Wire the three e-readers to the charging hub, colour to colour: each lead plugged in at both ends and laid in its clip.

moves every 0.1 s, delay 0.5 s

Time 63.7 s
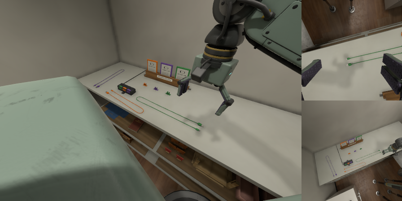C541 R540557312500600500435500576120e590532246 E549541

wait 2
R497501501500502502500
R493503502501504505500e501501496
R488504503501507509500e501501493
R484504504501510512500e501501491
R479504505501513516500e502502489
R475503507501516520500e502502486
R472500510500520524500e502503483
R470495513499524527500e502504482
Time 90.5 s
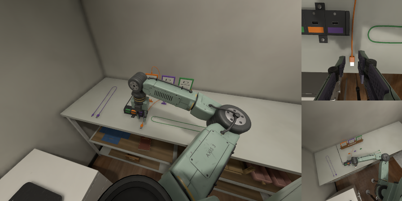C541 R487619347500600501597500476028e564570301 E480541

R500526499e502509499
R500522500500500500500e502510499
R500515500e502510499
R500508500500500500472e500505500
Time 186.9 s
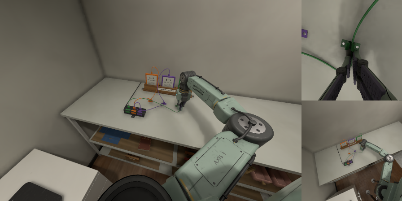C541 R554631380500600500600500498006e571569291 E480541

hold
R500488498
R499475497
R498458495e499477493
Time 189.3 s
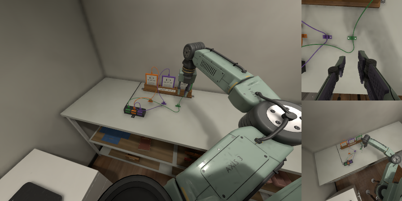C541 R550593376503599510597500478028e570549283 E480541

done
